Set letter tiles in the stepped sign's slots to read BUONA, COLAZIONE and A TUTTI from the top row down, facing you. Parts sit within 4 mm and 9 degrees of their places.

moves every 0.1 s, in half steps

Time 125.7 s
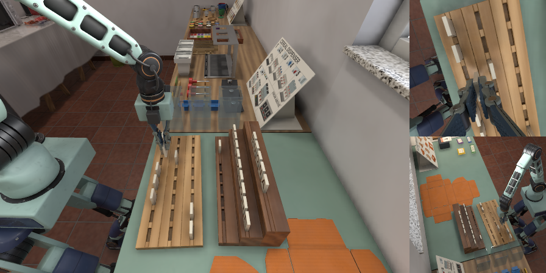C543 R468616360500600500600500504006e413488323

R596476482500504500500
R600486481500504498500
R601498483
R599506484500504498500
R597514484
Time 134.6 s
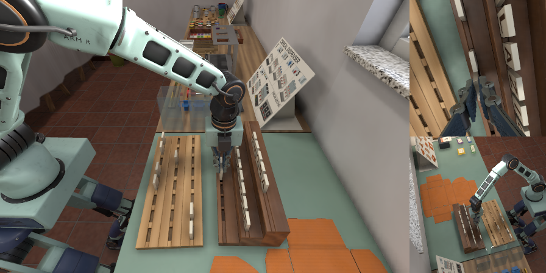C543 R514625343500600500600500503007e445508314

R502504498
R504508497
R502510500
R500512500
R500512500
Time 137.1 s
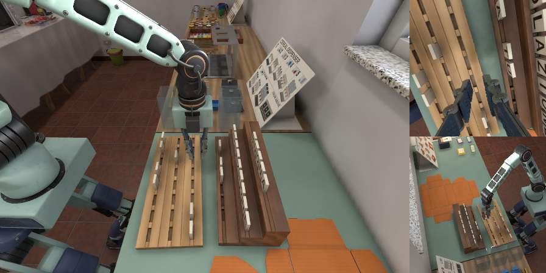C543 R495610345501600500600499503022e423493316

R400512513
R402520512
R406526511
R417532511
R428534509500498502500
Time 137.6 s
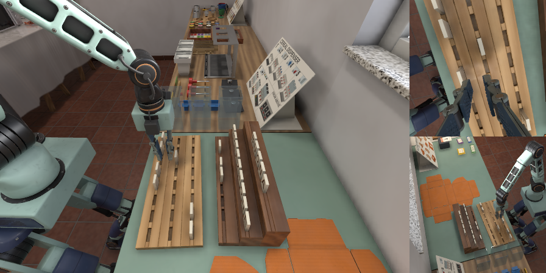C543 R467616348501600500600499503022e407486320

R452534506
R474528503
R490516502
hold
hold
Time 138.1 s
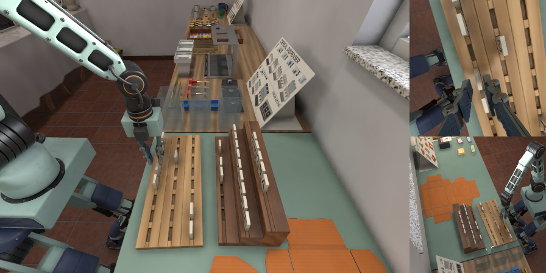C543 R460621349500600500600500504022e407486321

R500500500
R500508500
R500526500
R500542500
R500544498e549516490
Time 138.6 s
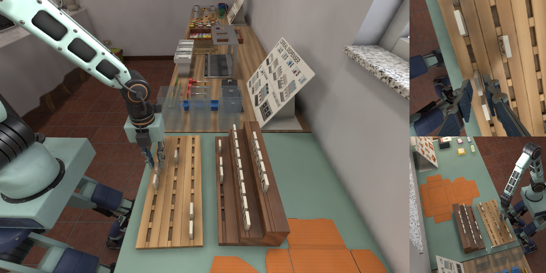C543 R459628349500600500600500504022e412488320

R500532498e537514492
R502516500500500500500
R500504502
R500500500
hold
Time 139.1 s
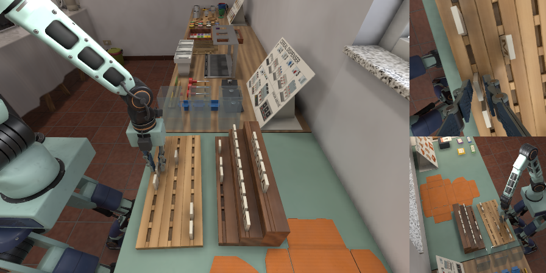C543 R460631349500600500600500504022e417490319

R500500500500500500478
R500500500
hold
hold
hold
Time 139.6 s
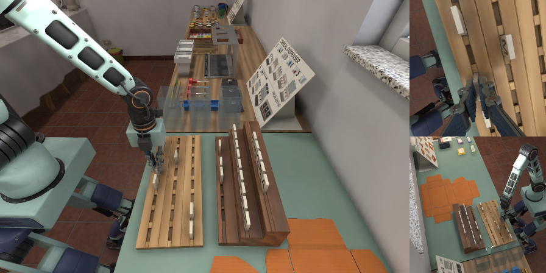C543 R460631349500600500600500504007e417490319

hold
R500494500
R500474500
R509456496
R538448484
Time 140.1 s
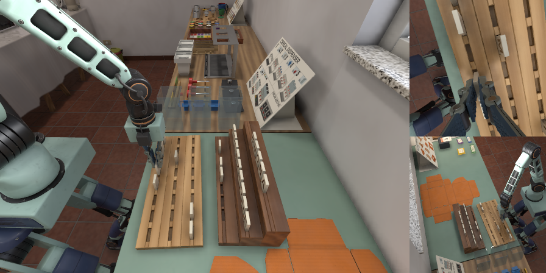C543 R460626349500600500600500504006e412488319

R568452472
R588464463500502502500
R598474461500504500500
R604482460
R605488464498502498500
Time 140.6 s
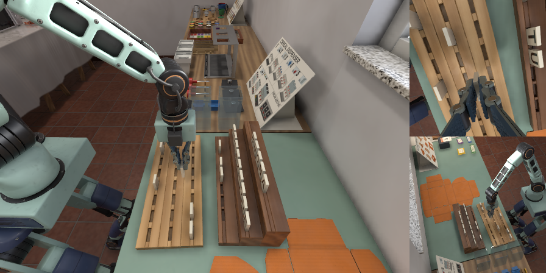C543 R483616340499600501600501503006e420491313

R605498466498502498500
R602508471500504498500
R595522474
R584534481
R560538492
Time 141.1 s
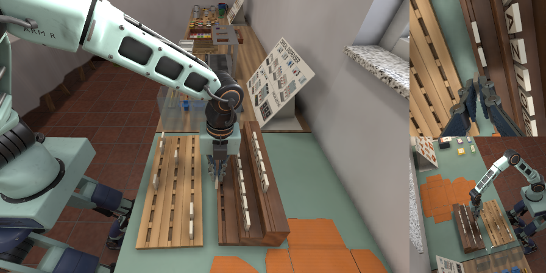C543 R511621332498600500600502501006e440504308

R534532497499502496500
R515518501
hold
hold
hold
hold
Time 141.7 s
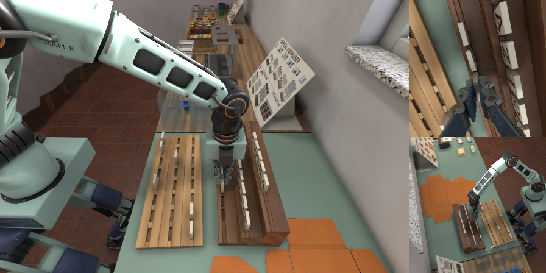C543 R514625332500600500600500500006e444507308

R498504502
R498508502
R500510500
R500512500
R500512500
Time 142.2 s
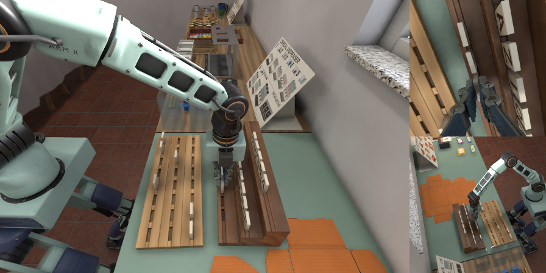C543 R514627332500600500600500500006e444508308

R500512500
R500510500
R500510500
R500508500
hold
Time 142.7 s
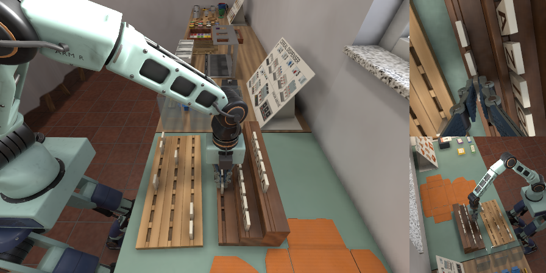C543 R514629332500600500600500500006e446509308

hold
hold
R500498500500500500515
hold
hold
hold
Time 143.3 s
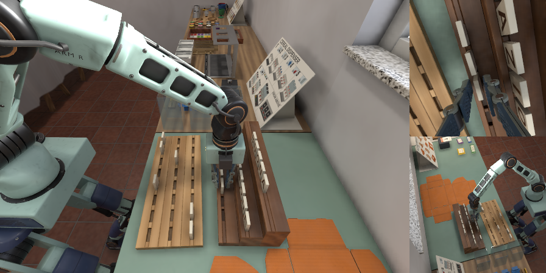C543 R514629332500600500600500500022e446509308

hold
hold
R500492500
R498474500
R496452501
R490432500
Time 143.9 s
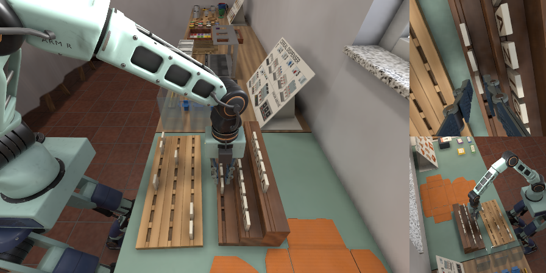C543 R514622332500600500600500500022e443507309

R472424502
R446430505500498502500
R424452508
R409478507500498500500
R403502506500496500500
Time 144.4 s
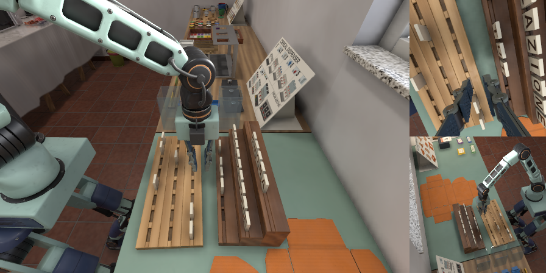C543 R495609333501600500600499501022e425494311

R402516508500496502500
R404524508
R406528507498498502500
R409532507
R415534505500498502500
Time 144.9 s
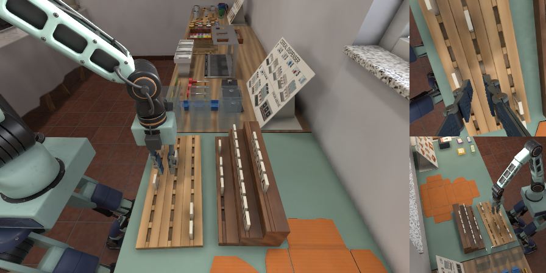C543 R470616335501600500600499504022e408487316

R429530504
R450526504500498502500
R472520504500498502500
R488510502
R498502500
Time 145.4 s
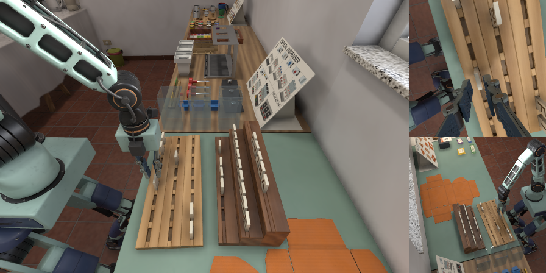C543 R460621336500600500600500505022e404486318

hold
hold
R500522500
R500542500
R500544500
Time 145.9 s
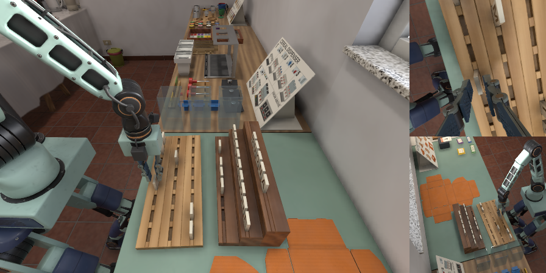C543 R460627336499600500600501505022e409487317

R500534500
R500520500
hold
hold
hold
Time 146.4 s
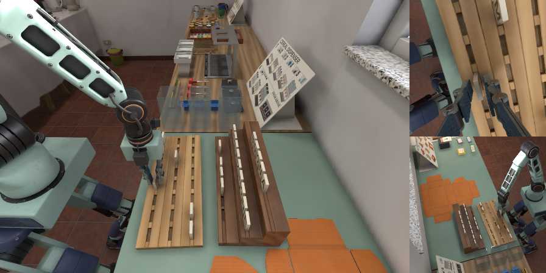C543 R460631336500600500600500505022e414489316

R500500500500500500478
hold
hold
hold
hold
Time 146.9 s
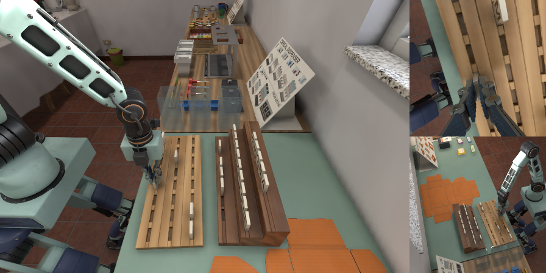C543 R460631336500600500600500505007e414489316

hold
R500496500
R500478500
R506460499
R532450487
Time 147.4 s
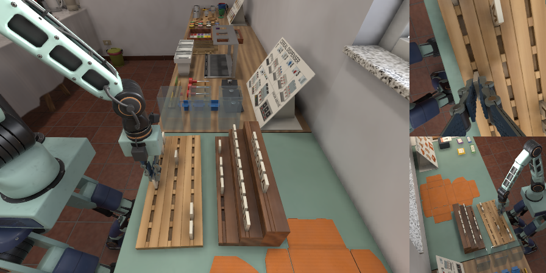C543 R461626336500600500600500505006e409487317

R561450477500502500500
R584460470
R595472468500502500500
R601482467500504500500e562528463
R603488466
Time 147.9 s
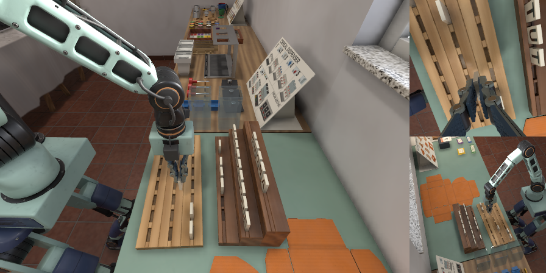C543 R485616327499600501600501502007e417491310

R604498468500502498500
R605506472500502498500
R599520477
R587532484499502496500
R562536491499502496500
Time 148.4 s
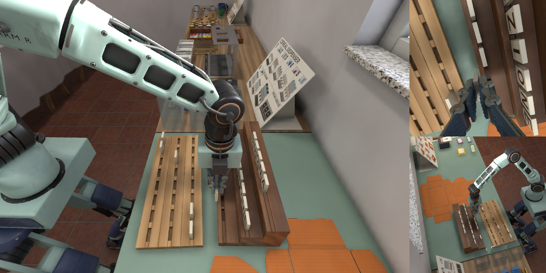C543 R511621321499600501600501500007e437503304

R536534497
R516520499
hold
hold
hold
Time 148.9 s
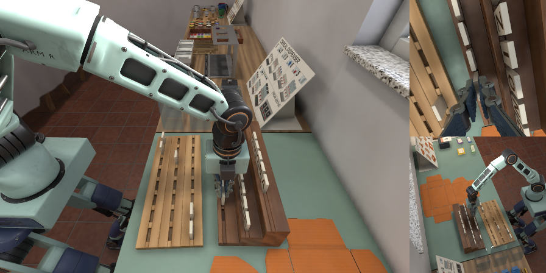C543 R514624321500600500600500500006e442507303

R500502502
R498504502
R498508502
R498510502
R500510500
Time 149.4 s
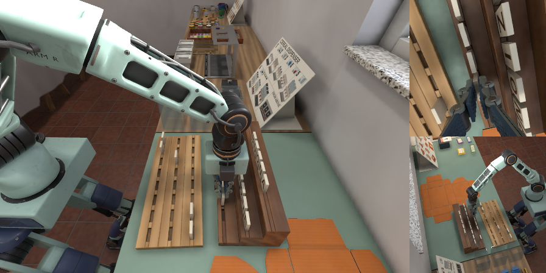C543 R514626321500600500600500500006e442508303

R500510500
R500512500
R500512500
R500512500
R500510500
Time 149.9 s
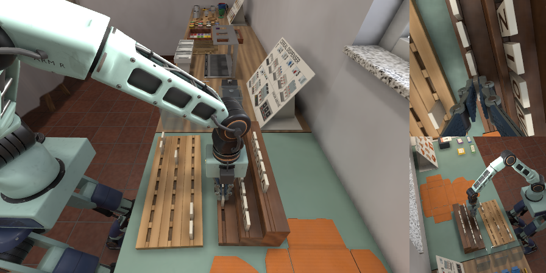C543 R514629321500600500600500500006e444509303

hold
hold
R500500500500500500515
hold
hold
hold
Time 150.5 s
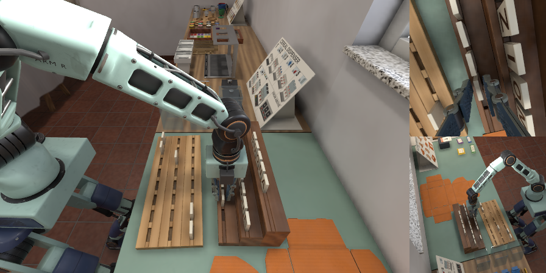C543 R514629321500600500600500500022e444509303

R500498500
R500480500
R498458498
R487434484
R469426470
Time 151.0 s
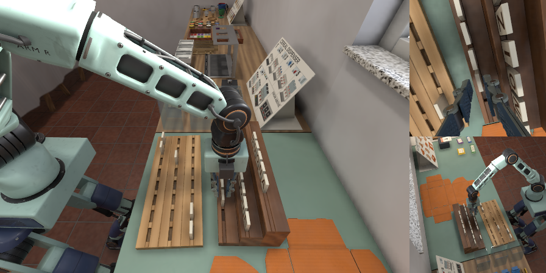C543 R513621320500600500600500500022e439505303

R449448449500498500500
R432482430498496502500
R427512423498494502500
R433528432
R449534449500496502500
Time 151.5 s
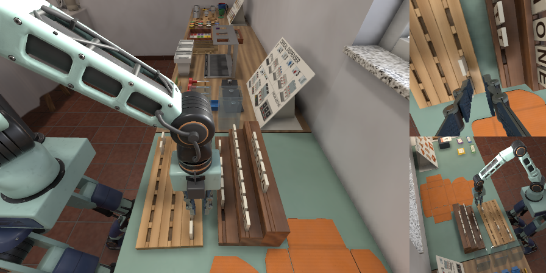C543 R498616305500600500600500503022e424496299

R469530468
R485520485
R495508495
hold
hold
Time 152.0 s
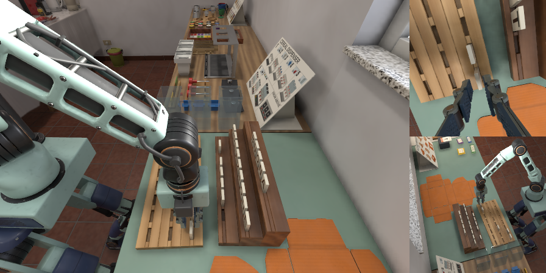C543 R492622299500600500600500505022e423496297

R502522500
R502542500
R502546500
R500534500
R500518500
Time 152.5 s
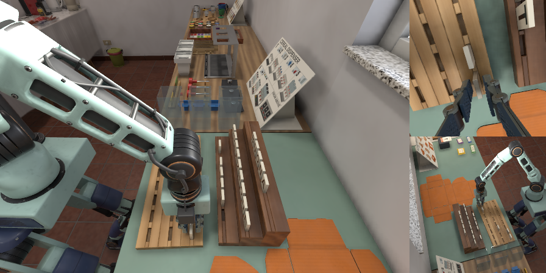C543 R492630298499600500600501505022e428500295

R500506500
hold
hold
R500500500500500500478
hold
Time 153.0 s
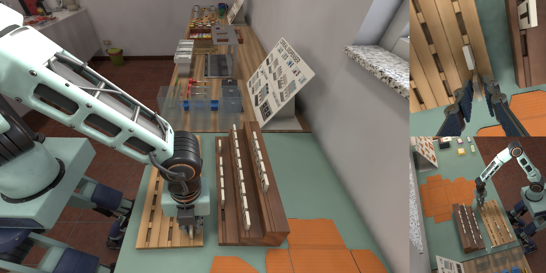C543 R492631298500600500600500505015e429500295

hold
hold
hold
hold
R500496500
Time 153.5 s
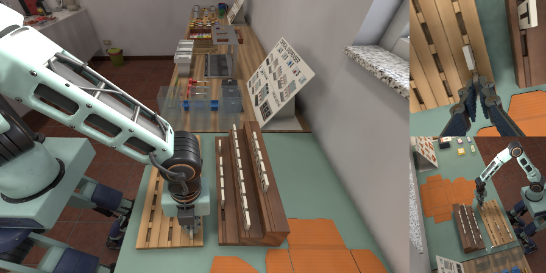C543 R492631298500600500600500505007e429500295

R500480500
R503462504
R521446512
R544442524500502500500
R567452535500504500500
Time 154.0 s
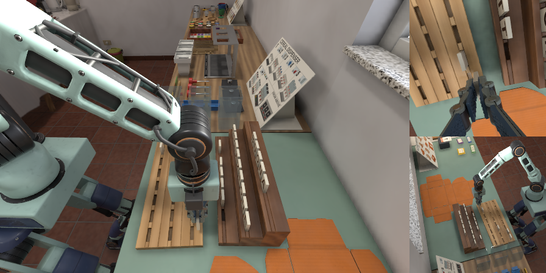C543 R499619302500600500600500504007e426498298

R578470541500506500500
R578498541
R564526534500504498500
R537538519
R514538507
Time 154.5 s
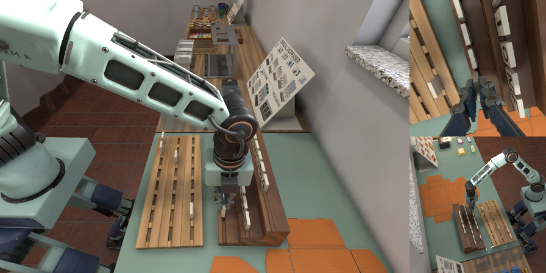C543 R514622310500600499600500500007e439506300

R502524500502500498500
hold
hold
hold
R500500500
R502504500
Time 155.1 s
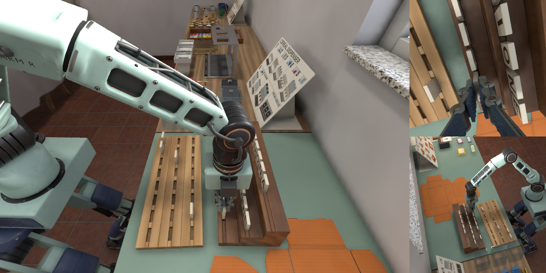C543 R514624310500600500600500500007e440507300

R502508500
R502510500
R500510500
R500512500
R500512500
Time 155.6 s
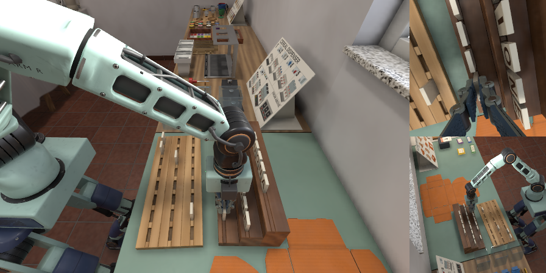C543 R514627310500600500600500500007e442508299

R500512500
R500512500
R500510500
hold
hold
hold
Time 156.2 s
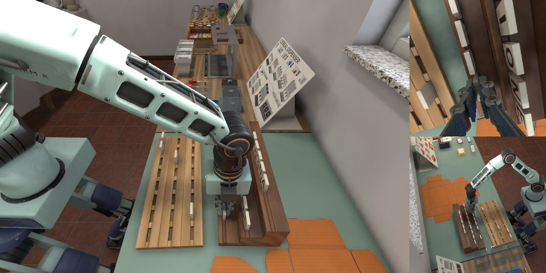C543 R514629310500600500600500500007e443509299

R500500500500500500515
hold
hold
hold
hold
hold
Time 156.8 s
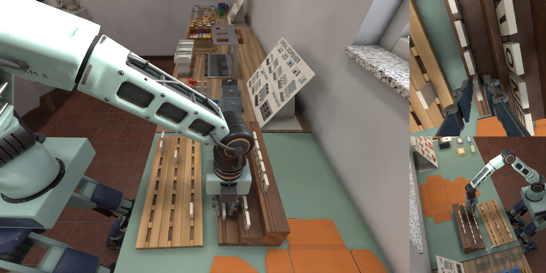C543 R514629310500600500600500500022e443509299

R500492500
R500474500
R498452500
R494430501
R480418500
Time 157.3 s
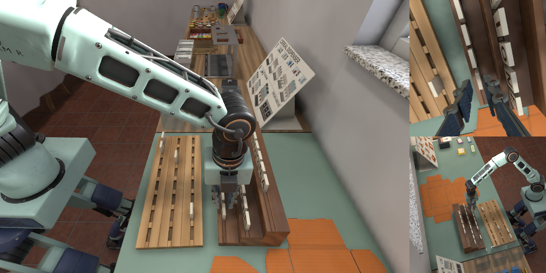C543 R514617310501600500600499500022e438505300

R459418500
R439426500
R425438501
R416454499
R416466499
